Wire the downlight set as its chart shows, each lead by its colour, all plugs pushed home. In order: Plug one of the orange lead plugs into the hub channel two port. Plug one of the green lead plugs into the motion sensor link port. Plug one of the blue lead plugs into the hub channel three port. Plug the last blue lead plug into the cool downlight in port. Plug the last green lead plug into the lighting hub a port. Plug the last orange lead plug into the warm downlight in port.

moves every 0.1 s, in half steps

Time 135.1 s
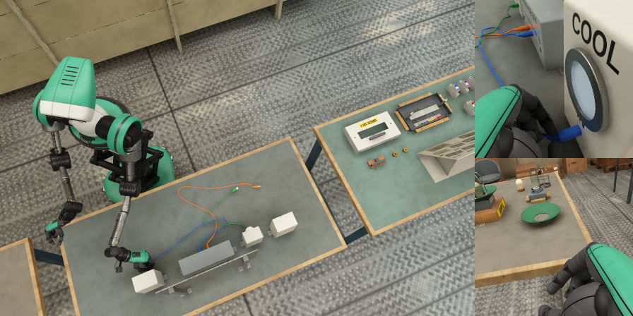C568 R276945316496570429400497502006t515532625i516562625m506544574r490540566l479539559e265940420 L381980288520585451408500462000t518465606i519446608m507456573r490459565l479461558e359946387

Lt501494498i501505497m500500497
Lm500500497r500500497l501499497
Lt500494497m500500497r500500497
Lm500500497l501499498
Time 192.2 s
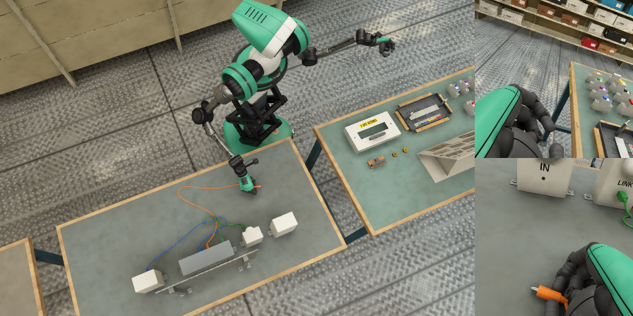C568 R521987399542591505513500401002t518534606i519558608m506543575r490540566l479539560e448945490 L711924575558558442429500429006t518468606i518438608m506457574r490460566l478461560e604955596

Rt500502498i500497498m500500498r500500498l500500499
Rt500505497i501495497m500500497r500500497l500500497
Rt500507497i501494497m500500497r500500497
Rt500507498i501493498m500500497r500500497l501500497
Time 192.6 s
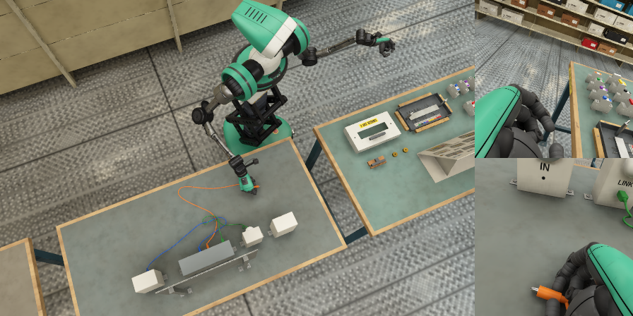C568 R521988399542591505513500401001t518535605i519557607m506543572r490540564l479539557e448945490 L711924575558558442429500429006t518468606i518438608m506457574r490460566l478461560e604955596

Rm500500497r500500497
Ri501493497m500500497r500500497l501501498
Rt501507497m500500497r500500497l500500498
Rm500500497l500500498
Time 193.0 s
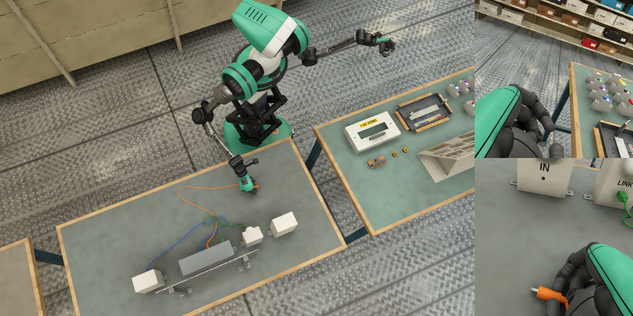C568 R521987399542591505513500401000t518535606i519556607m506544568r490540560l479540554e448945490 L711924575558558442429500429006t518468606i518438608m506457574r490460566l478461560e604955596

R500492500m500500497r500501497l500500498
R500482500
R500468500t501506497i501494497m500500497l500501498
R500460500t501503499i501497499m500501498r499501499
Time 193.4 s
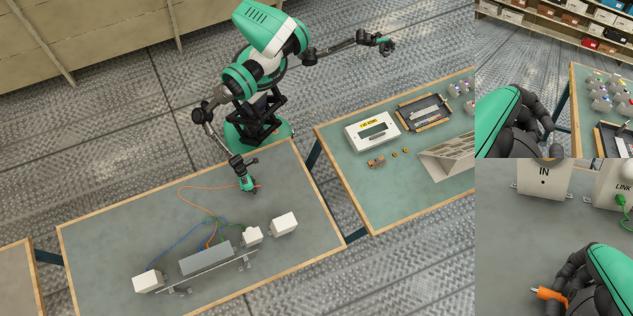C568 R521984399542591505513500401000t518535606i519557607m506544565r490541558l479540552e447944490 L711924575558558442429500429006t518468606i518438608m506457574r490460566l478461560e604955596

R500456500t500502499
R500460500m500501501r500502500l500501500
R500474500t500503499i500497498l500501501
R500490500r500501501l500500501
